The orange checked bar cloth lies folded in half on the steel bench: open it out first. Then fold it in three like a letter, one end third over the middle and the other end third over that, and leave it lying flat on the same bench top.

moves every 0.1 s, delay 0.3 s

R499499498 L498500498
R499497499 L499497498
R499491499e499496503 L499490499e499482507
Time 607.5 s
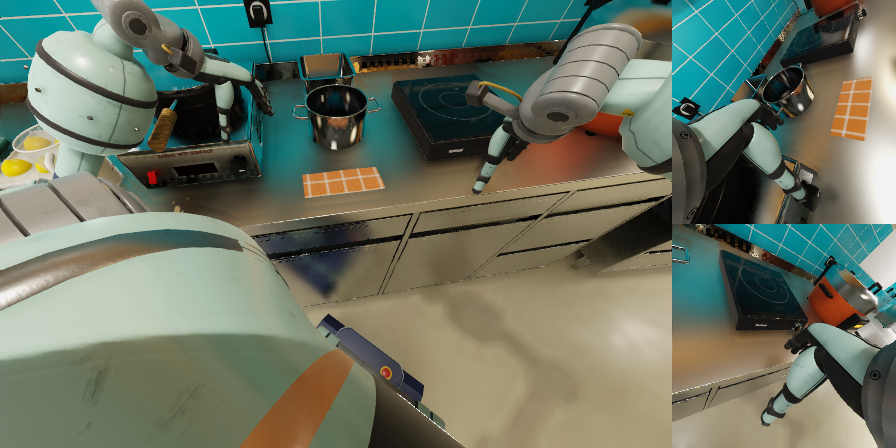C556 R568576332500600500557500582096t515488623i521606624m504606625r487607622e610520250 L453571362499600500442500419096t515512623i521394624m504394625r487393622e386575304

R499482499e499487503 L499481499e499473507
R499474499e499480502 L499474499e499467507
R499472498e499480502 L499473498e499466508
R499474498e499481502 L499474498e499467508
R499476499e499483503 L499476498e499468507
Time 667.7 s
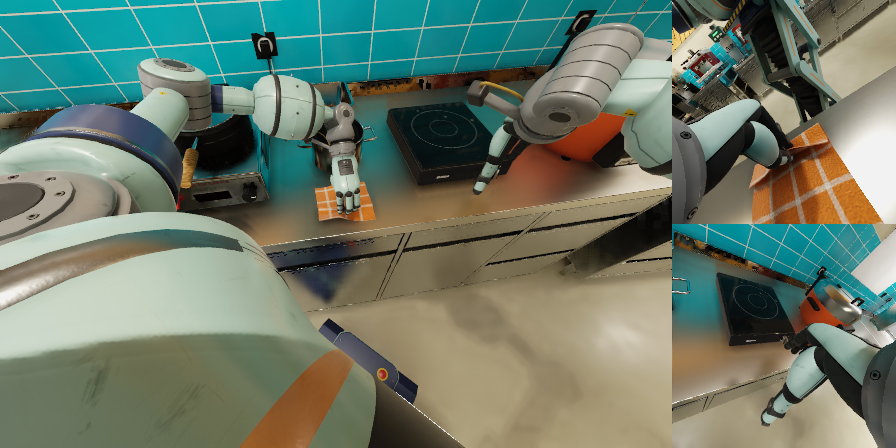C556 R568576332500600500557500582096t515488623i521606624m504606625r487607622e610520250 L502624347502599486482514597002t514464624i521449626m504447625r487447622e430549346

Li500501499
L499497500
L498493505
L498489507501500500500e513497503
L498484503505500501500e508490503
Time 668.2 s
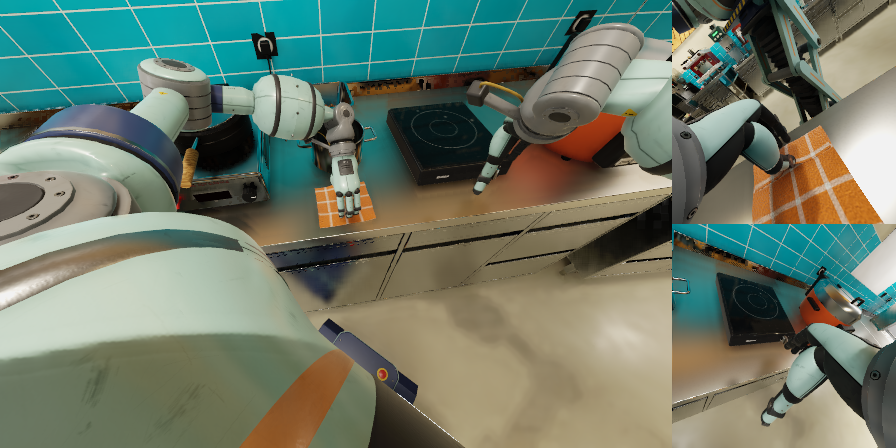C556 R568576332500600500557500582096t515488623i521606624m504606625r487607622e610520250 L502624347502599486482514597021t515471624i521435626m504435625r487435621e430549346

L499481499508500501500
L499480497510500502500
L499482497508500502500
L499489498505500501500
L499497499
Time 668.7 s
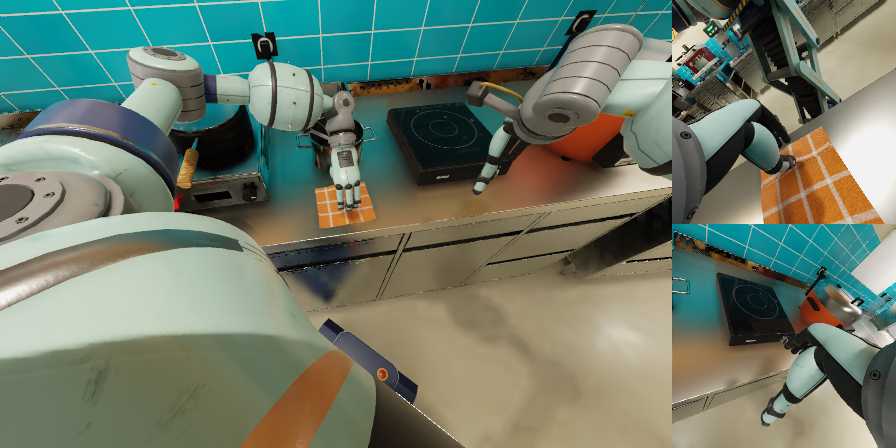C556 R568576332500600500557500582096t515488623i521606624m504606625r487607622e610520250 L502619349502600492482508598021t515471624i521436625m504435626r487435621e429545346

hold
hold
L499499500499481500500t500502500i500497500m500498500r500497500
L499498501500462500500t500506500i500494500m500494500r500494500
L497497501500452500500t500509500i500491500m500491500r500491500e472497490
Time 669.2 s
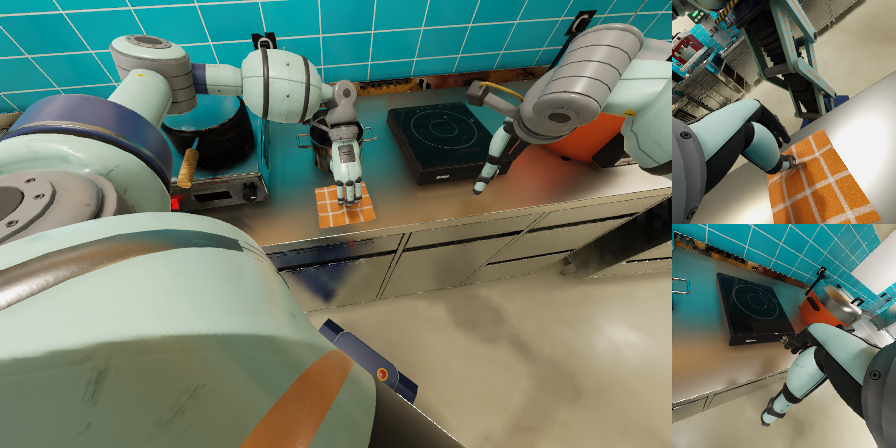C556 R568576332500600500557500582096t515488623i521606624m504606625r487607622e610520250 L502614349500600501482499598021t515471624i521436625m504435626r487435621e427542345

L497496501500452499500t500510500i500490500m500490500r500490500
L498497502500453499500t500511500i500489500m500489500r500489500
L499498502500454500500t500511500i500489500m500489500r500489500
L500498501500459500500t500510500i500491500m500491500r500491500
L500497501500465500500
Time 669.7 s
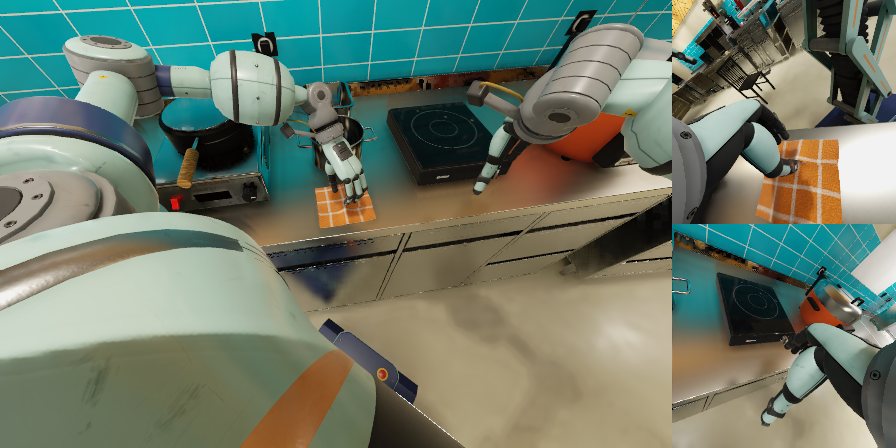C556 R568576332500600500557500582096t515488623i521606624m504606625r487607622e610520250 L502613350500600500429500571039t515480625i521426625m504426626r487426621e413541340

L498498500500468500500t500503500
L498498500500470500500e499497500
L499498499500471500500
L500498500500472500500
L500499500500471500500
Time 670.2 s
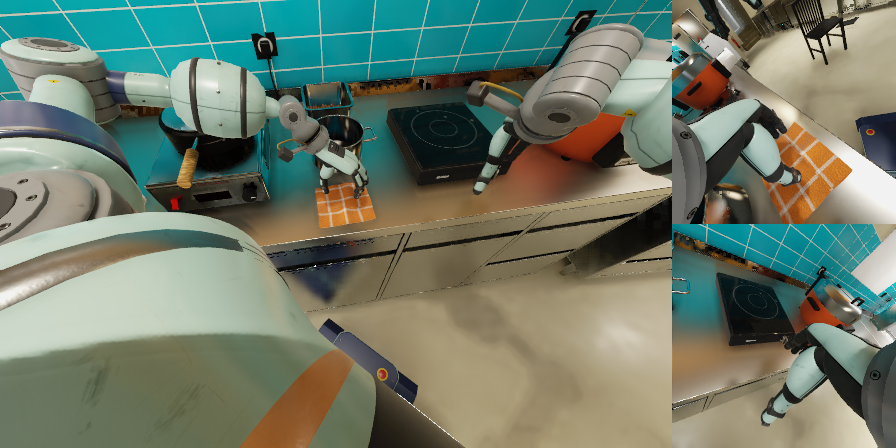C556 R568576332500600500557500582096t515488623i521606624m504606625r487607622e610520250 L502613352500600500400499508064t515493625i521414625m503414626r487413621e401539333

L499499500500469500500
L499498500500468500500
L500498501501465499500
L500498501501461499500
L500498501500457500500
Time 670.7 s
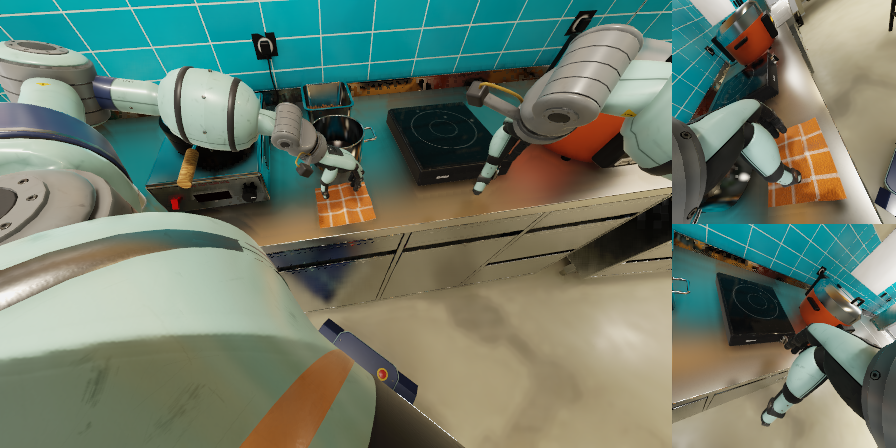C556 R568576332500600500557500582096t515488623i521606624m504606625r487607622e610520250 L501612352499600500410499457064t515493625i521414625m503414626r487413621e399540332

L500497502500454500500e543509524
L500497502500452500500
L500497501500452500500e553508523
L500498500500457500500
L499498499501475501500
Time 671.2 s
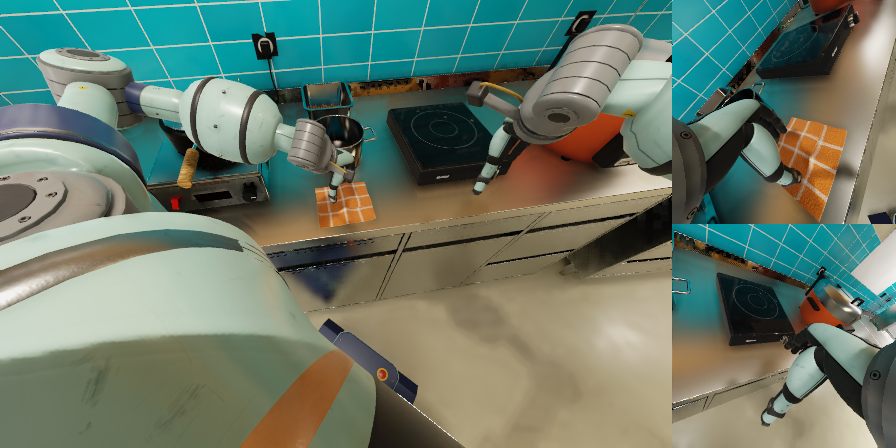C556 R568576332500600500557500582096t515488623i521606624m504606625r487607622e610520250 L502611354500600500460500408064t515493625i521414625m504414626r487413621e409543338

L499499498500491501500
L498499499
hold
hold
hold
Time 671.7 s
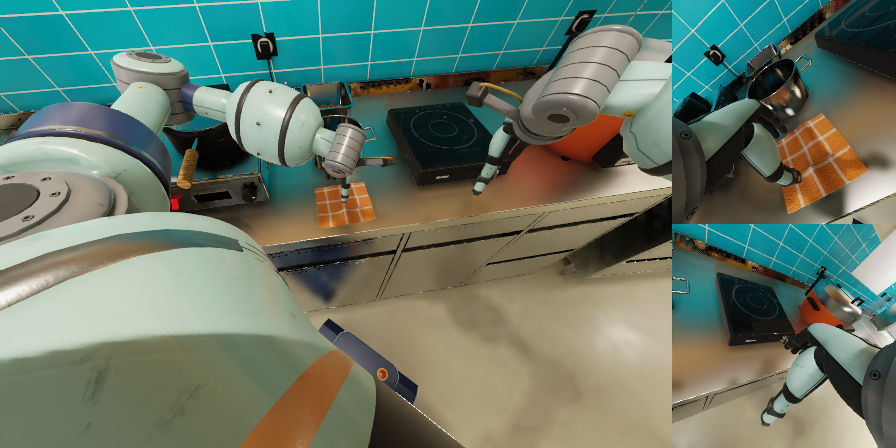C556 R568576332500600500557500582096t515488623i521606624m504606625r487607622e610520250 L502610354500600500516500401064t515493625i521414625m504414626r487413621e424546344

L500500499
L500500499
hold
hold
hold
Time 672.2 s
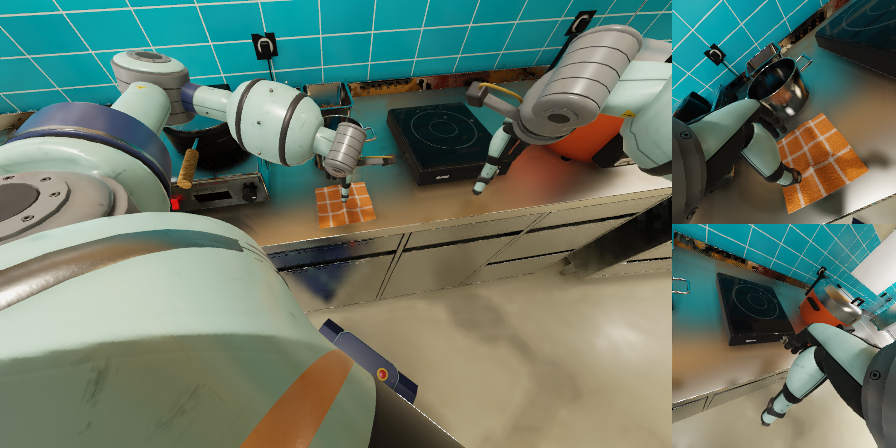C556 R568576332500600500557500582096t515488623i521606624m504606625r487607622e610520250 L502610354500600500517500401064t515493625i521414625m504414626r487413621e424546344

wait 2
L501514501501500499500
L503528503501499498500
L504536503502499498500
L504533503502499498500e516515502
L501526501
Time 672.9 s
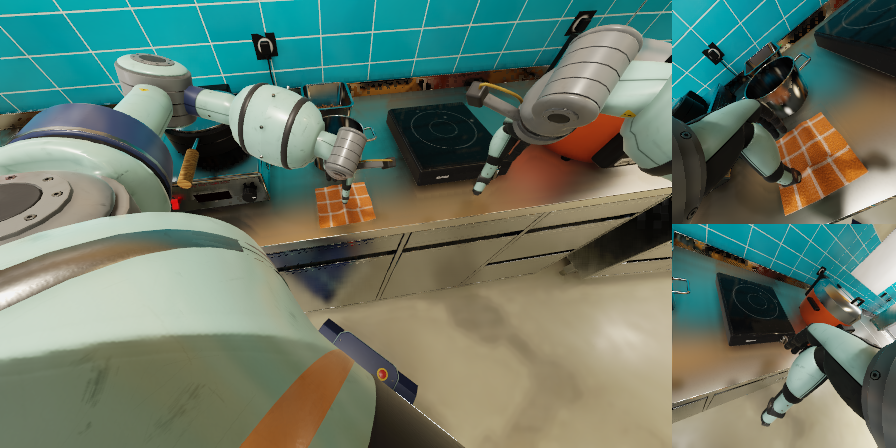C556 R568576332500600500557500582096t515488623i521606624m504606625r487607622e610520250 L502614355501600501516500401064t515493625i521414625m504414626r487413621e425547344

L500516500
L499511499
L499510499
L499507498
hold
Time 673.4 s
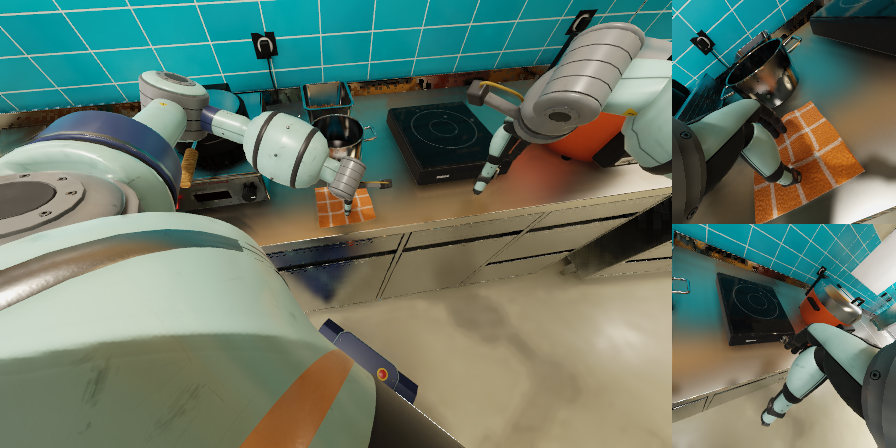C556 R568576332500600500557500582096t515488623i521606624m504606625r487607622e610520250 L504628356503600502518502402064t515493625i521414625m504414626r487413621e428553344

hold
hold
hold
L498505498501502501500t501500500m501500500
L497505498501511501500
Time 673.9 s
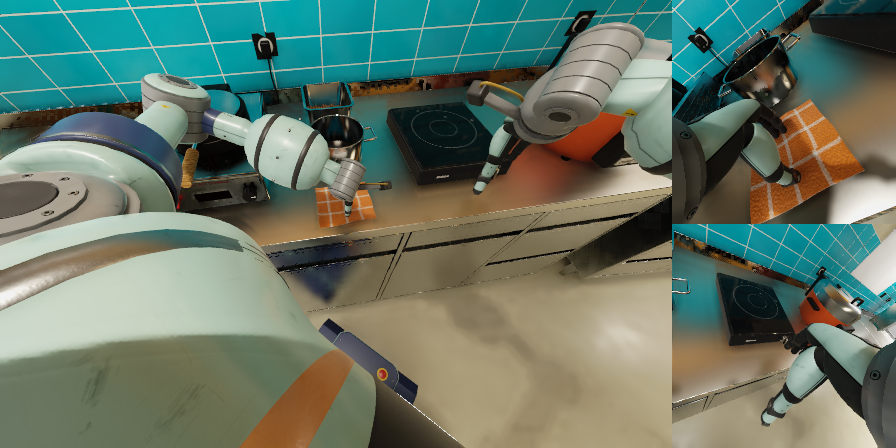C555 R568575332500600500557500582096t515488623i521606624m504606625r487607622e610520250 L504629357504600502518501402064t514493624i521414625m503414626r487413621e428554344

L496505499501521501500
L495505499501526501500
L494504499501528500500e482491495
L494504499501528500500
L494504500501528500500t496499501m500499500
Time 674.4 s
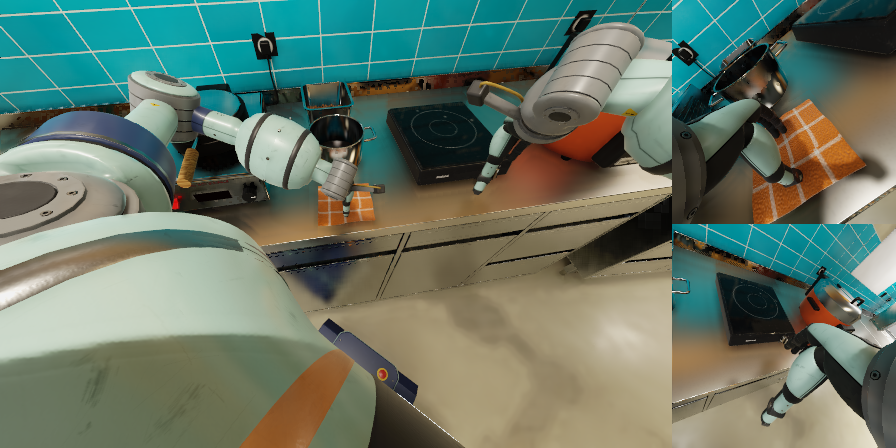C556 R568576332500600500557500582096t515488623i521606624m504606625r487607622e610520250 L504629357504600501499501400065t518493624i521414625m504414625r487413621e424553343

L495504500501528501500
L495505500501528500500t496498500
L495505500501528500500t497499500r500501500
L494505501501528500500t498496500i500502500m500501500r500504500
L495505501501528500500m500502500r500506500e499490501
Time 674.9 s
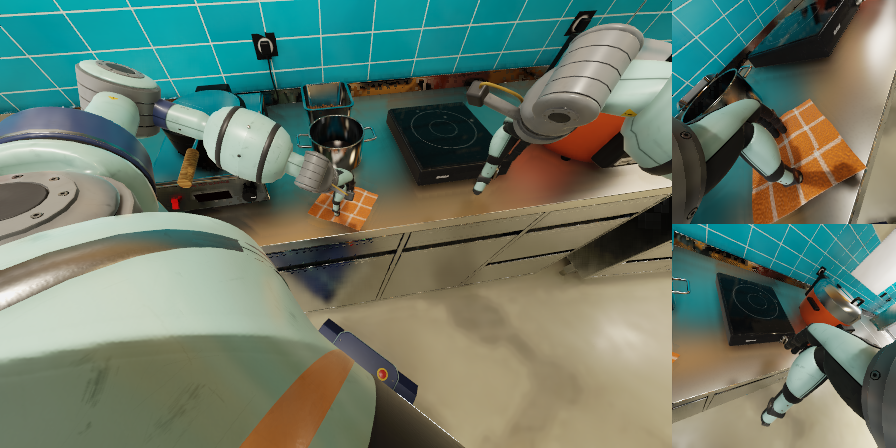C555 R568576332500600500557500582096t515488623i521606624m504606625r487607622e610520250 L503629357503600499451501413066t517494625i521414625m504413625r487413621e412548339

L495505501501528500500i500502500
L496505502501528499500i500502500m500502500r500503500
L496505501500527499500r500502500
L496505501500523499500r500502500
L496504501501518499500m500501500r500502500
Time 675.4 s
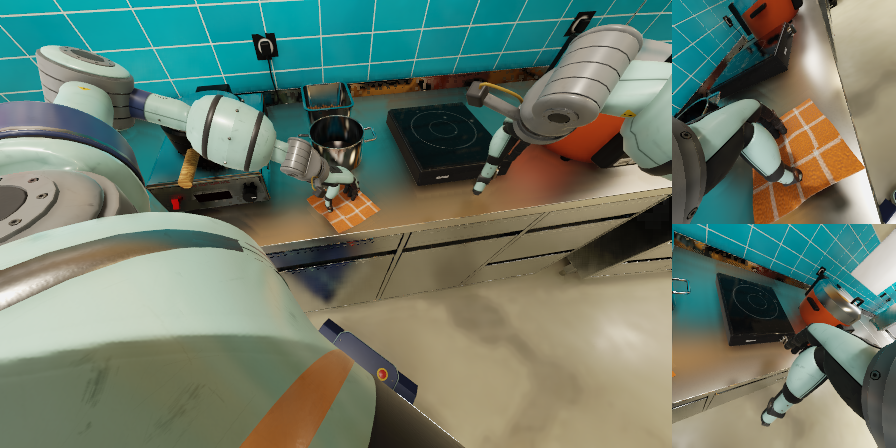C555 R568576332500600500557500582096t515488623i521606624m504606625r487607622e610520250 L502629357502600497415500447062t517492625i521416625m504415625r487419621e406543336

L497504500501516499500
Re499506503 L497504500501516499500e520492511
L497504501501516499500e516501509
L498504500501516499500r500501500e512510506
L498504500500517499500e509518504
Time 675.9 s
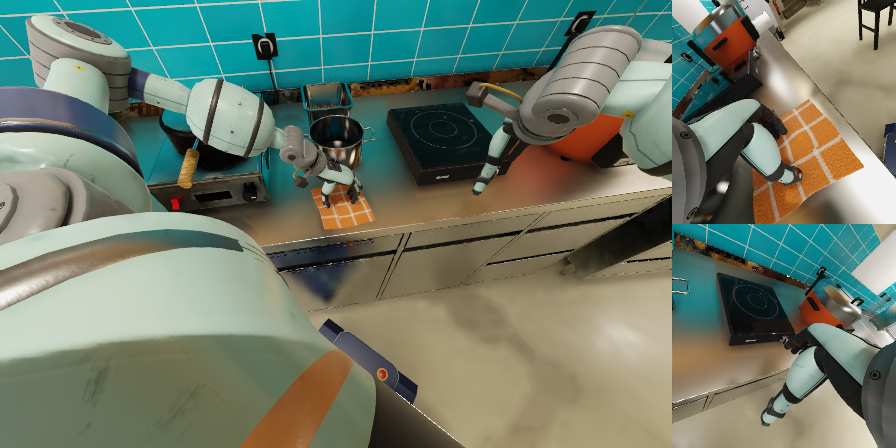C555 R568576332500600500557500582096t515488623i521606624m504606625r487607622e610520250 L501629357501600497402500480059t518491625i521417625m504417625r487422621e408536338

L498504499500521499500
L498504499500525499500
L499504499500528499500
L499504499499528499500
L499504499499529498500
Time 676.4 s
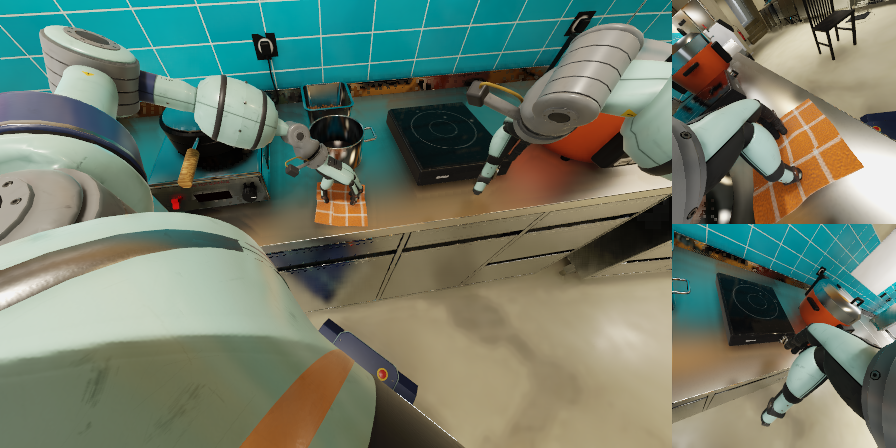C555 R568576332500600500557500582096t515488623i521606624m504606625r487607622e610521250 L501629359500600497401500512059t518491625i521417625m504417625r487422621e410538339

L499504499499529499500e531512512
L499504499499528499500e533510512
L499504500499528499500e536510512
L499504499499528499500e538510512
L500504499499528499500
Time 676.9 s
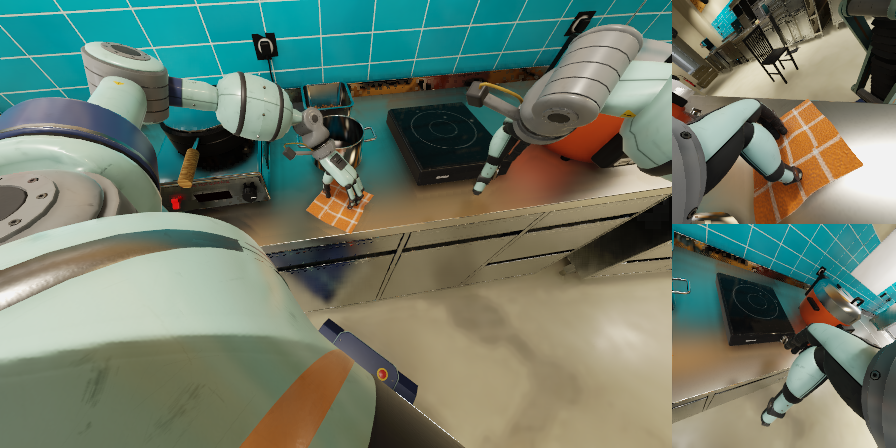C555 R568576332500600500557500582096t515488623i521606624m504606625r487607622e610521250 L501629359498600497418500558059t518491625i521417625m504417625r487422621e417543342

L500503499499528499500
L500503499499529499500
L500503499499529500500
L500503498499526500500
L500503492499517500500e529506504
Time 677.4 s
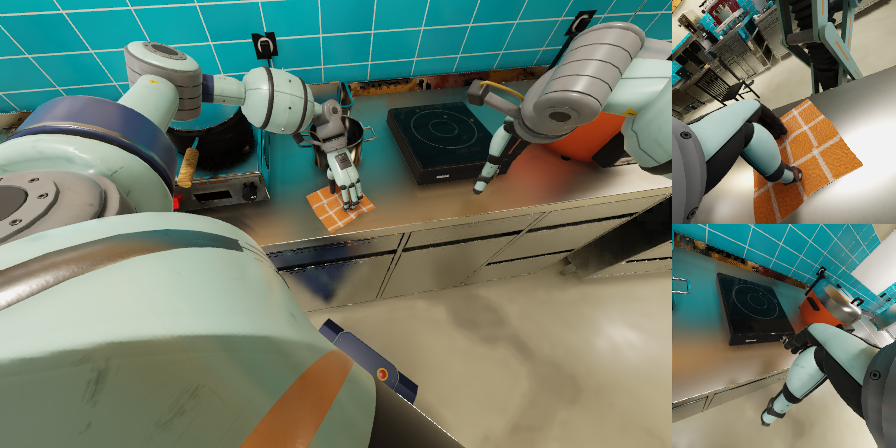C555 R568575332500600500557500582096t515488623i521606624m504606625r487607622e610521250 L501629360498600498455500589059t517491625i521417625m504417625r487422621e428544346

L501503485e518504502
L501503482e514505502
L501504482
L499503487
Lt500497500
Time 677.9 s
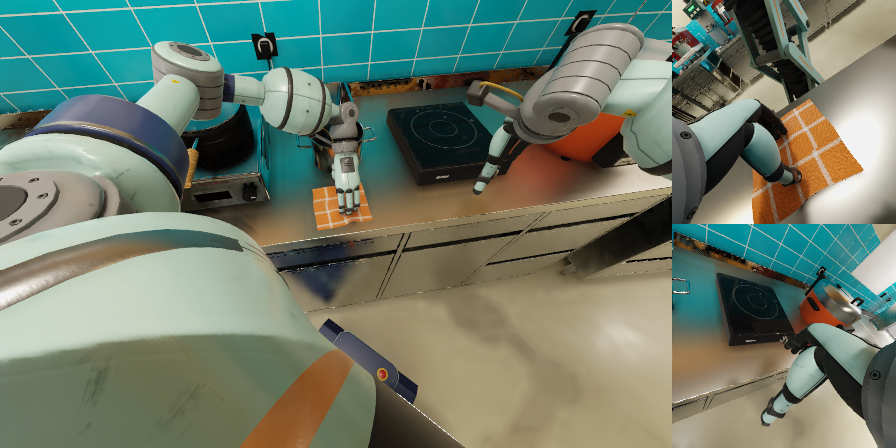C556 R568576332500600500557500582096t515488623i521606624m504606625r487607622e610521250 L502629357497600500483500599061t515493625i521417625m504418625r487422621e437545348

hold
hold
L497503494499498500500
L495503491499495500500
L495503492
L496502495
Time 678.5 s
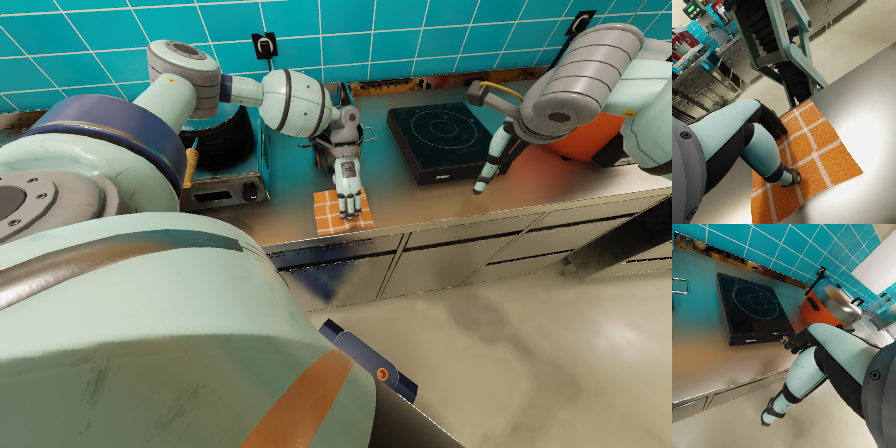C556 R568576332500600500557500582096t515488623i521606624m504606625r487607622e610521250 L502629353497600499483500599061t514493624i521418625m504418625r487422621e435545347

L497497497
L498490498
L499479499
L499473499t501501500i500497500m500497500r500492500
L499480498i500496500m500496500r500491500
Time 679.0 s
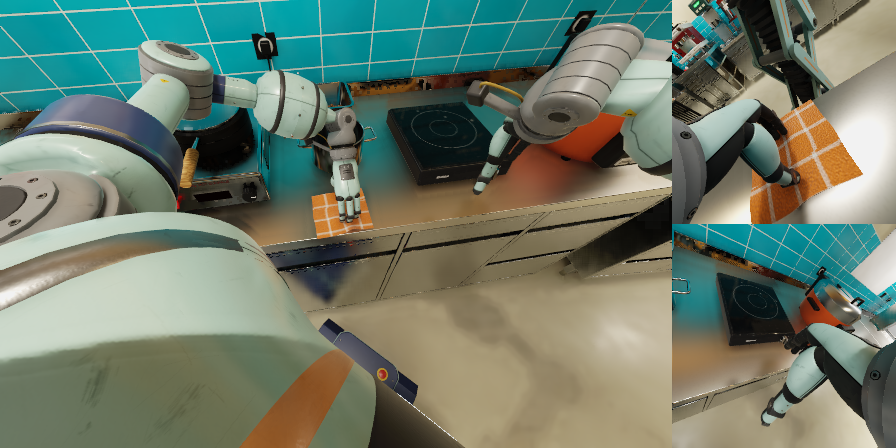C556 R568576332500600500557500582096t515488623i521606624m504606625r487607622e610521250 L501629351497600499479500598060t514492624i521418625m504417625r487422621e433544347

hold
Lt500501500m500499500
L499500499
L499499497501500500500t500498500i500501500m500502500r500502500
L499497488506500501500t500494500i500505500m500505500r500506500e507495502
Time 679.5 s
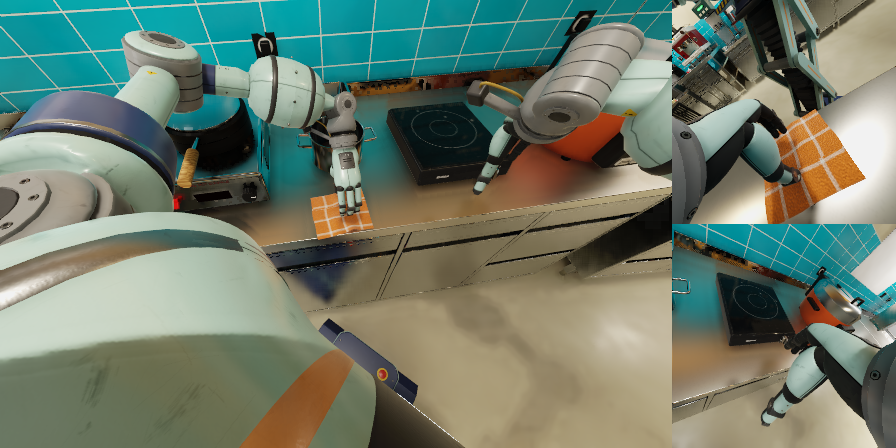C556 R568576332500600500557500582096t515488623i521606624m504606625r487607622e610521250 L501620351497600499479501598063t515492625i521414625m504414625r487414621e430541347

L500494478512501502500t500491500i500508500m500508500r500509500e503490501
L500492472515502502500t500490500i500510500m500510500r500510500e502488501
L500491471515502502500t500490500i500511500m500511500e504488502
L500494471515502502500t500496500i500503500m500501500r500504500e507491502
L501492472515502502500t501482496i500510498m500505499r500504500e512490503
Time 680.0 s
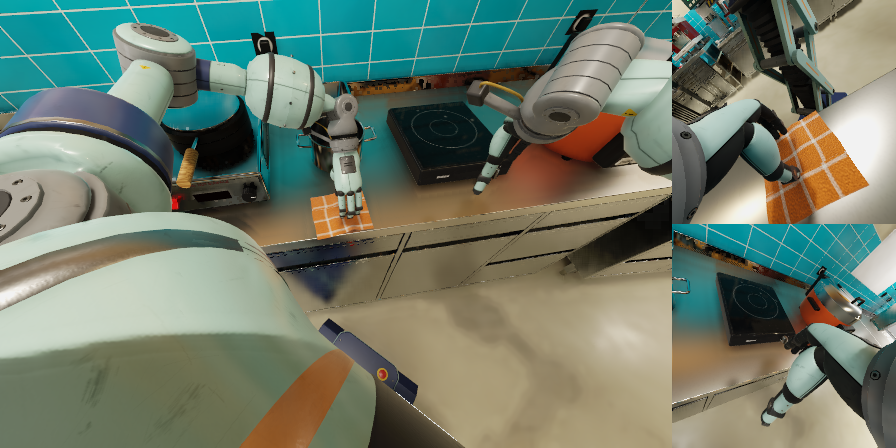C556 R568576332500600500557500582096t515488623i521606624m504606625r487607622e610521250 L501620347496600507480493598054t515487625i521418626m504419625r487419621e428539346

L501492473515502502500t499500500i500503500m500502500r500502500
L500494473515502502500t500498500i500502500m500501500r500502500
L500502477515501502500t499506502i500498501m500501501
L500509483515500503500t500502500
L501514487516500503500t500502500
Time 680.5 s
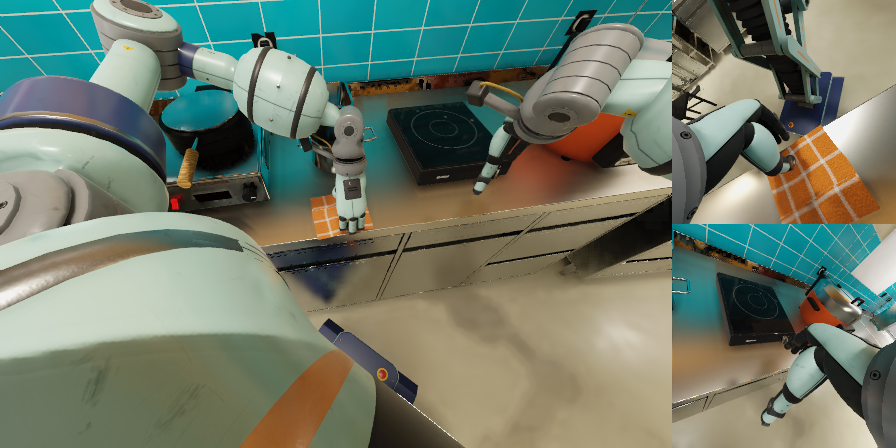C556 R568576332500600500557500582096t515488623i521606624m504606625r487607622e610521250 L502616334494594534484465592026t516471623i521432625m504429625r487428621e428532346

L501514488516500503500
L501514488516500503500
L501513488515500502500
L500508492509500501500
hold
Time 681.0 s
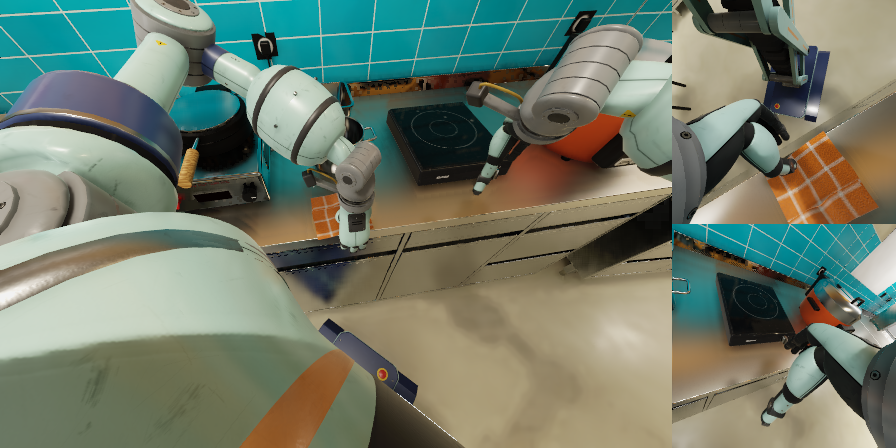C556 R568576332500600500557500582096t515488623i521606624m504606625r487607622e610521250 L502620326490580559487440579032t515477624i521430626m504430626r487429621e441531348

L499500499501500500500
hold
hold
hold
hold
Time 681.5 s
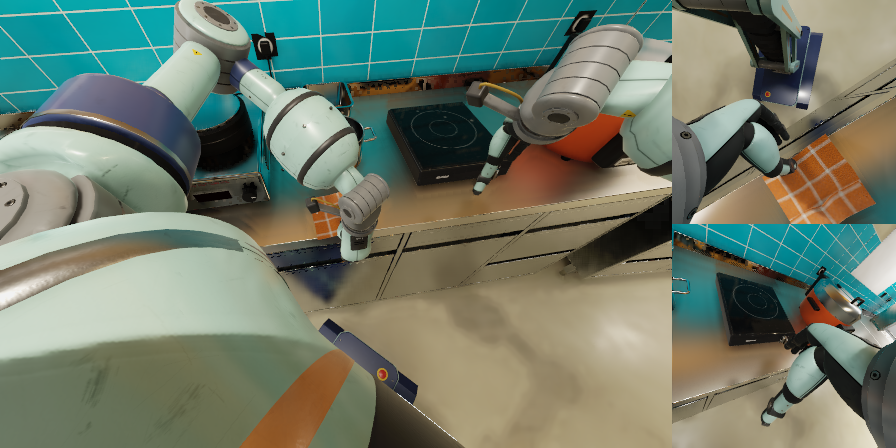C556 R568576332500600500557500582096t515488623i521606624m504606625r487607622e610521250 L503623324489571570488429570032t515477624i521430626m504430626r487429621e450534349

hold
hold
hold
L502505503t500503500i500497500m500497500r500497500
L505511508t500507500i500493500m500493500r500493500
L506514510
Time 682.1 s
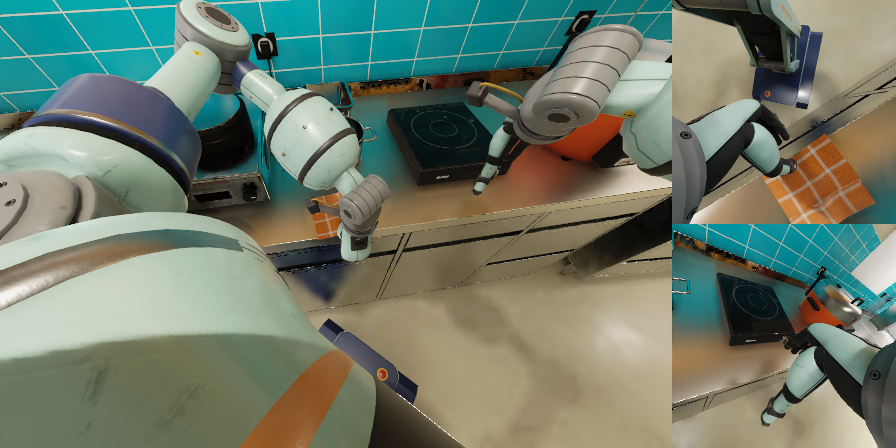C556 R568576332500600500557500582096t515488623i521606624m504606625r487607622e610521250 L503623324489570570488429570032t515477624i521430626m504430626r487429621e450534349

L506514510
L505513511
L505513510
L503512505e508505500
L501511501
